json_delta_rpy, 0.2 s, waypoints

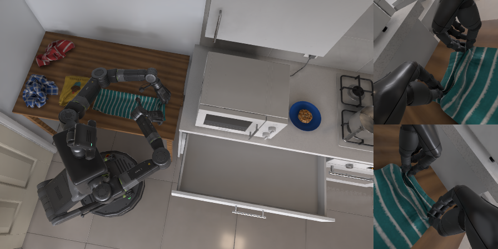R 507 79 812, -1 0 -100, 97 -24 -1, 0, tips 16 40 123, 21 54 125, 6 52 126, -13 47 121, -27 49 109. L 596 168 814, 0 1 -100, -26 96 1, 0, tips 16 -43 125, 23 -53 127, 9 -52 126, -13 -47 122, -27 -49 109. Base. Camera 287 -507 2441, 21 27 -94, 86 -51 5

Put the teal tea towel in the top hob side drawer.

{"right": {"position": {"x": -3.2, "y": 1.4, "z": 27.3}, "rotation": {"roll": -0.2, "pitch": 0.2, "yaw": 0.1}, "thumb": {"thumb_x": 4.2, "thumb_y": 33.0, "thumb_z": -18.1}, "index": {"index_x": -1.9, "index_y": -21.0, "index_z": -10.0}, "middle": {"middle_x": -0.8, "middle_y": -12.6, "middle_z": -6.8}, "ring": {"ring_x": 0.0, "ring_y": -0.2, "ring_z": -0.1}, "little": {"little_x": 0.0, "little_y": 0.2, "little_z": 0.0}}, "left": {"position": {"x": -1.3, "y": 3.0, "z": 27.3}, "rotation": {"roll": -0.2, "pitch": 0.0, "yaw": 0.6}, "thumb": {"thumb_x": 4.2, "thumb_y": -40.3, "thumb_z": -21.9}, "index": {"index_x": -4.8, "index_y": 26.6, "index_z": -13.3}, "middle": {"middle_x": -3.5, "middle_y": 13.1, "middle_z": -6.9}, "ring": {"ring_x": 0.0, "ring_y": -0.2, "ring_z": -0.1}, "little": {"little_x": 0.0, "little_y": -0.7, "little_z": 0.0}}, "base": {"forward": -0.1, "left": 0.3, "turn_left": 0.0}}
